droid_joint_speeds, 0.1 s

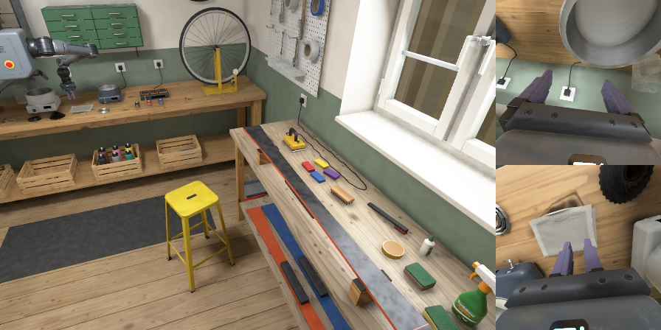R joints 70 46 -98 110 -73 -20 156, 385 -219 992, 0 0 -100, 8 100 0, 24. L joints 15 7 -43 115 13 -84 20, 504 -11 1134, 61 -22 -77, 25 96 -7, 94. Torso joints 693. Base. Camera -2287 -826 1877, 79 -27 -56, -33 -94 0

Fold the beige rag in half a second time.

[-0.31, -0.29, -0.09, -0.42, 0.31, -0.21, -0.19, 0.60, 0.01, 0.00, -0.01, -0.01, 0.00, 0.00, 0.01, 0.00, 0.001, 0.000, 0.000, 0.00]
